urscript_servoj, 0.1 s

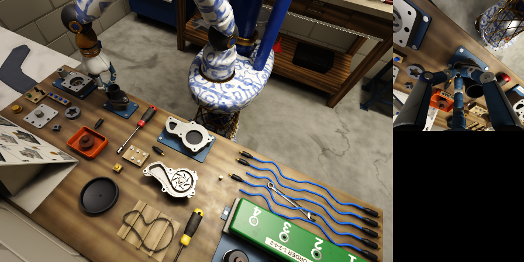R joints 25 28 -21 101 12 54 -148, 402 -306 94, -1 0 -100, -12 99 0, 8, tips 0 -12 146, 10 6 146, -10 6 145. Torso joints 517. Base. Camera 753 231 671, -50 -22 -84, -47 88 5
servoj([0.4366, 0.4807, -0.3733, 1.7682, 0.2050, 0.9343, -2.5822])
rq_move(241)
set_thumb([0.000, -0.012, 0.146])
set_index([0.010, 0.006, 0.146])
set_middle([-0.010, 0.006, 0.145])
set_torso([0.517])
set_base([0.000, 0.000, 0.0000])

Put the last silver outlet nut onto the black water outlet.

servoj([0.4381, 0.4852, -0.3714, 1.7711, 0.2069, 0.9272, -2.5835])
rq_move(255)
set_thumb([0.000, -0.003, 0.141])
set_index([-0.002, -0.001, 0.139])
set_middle([0.002, -0.001, 0.138])
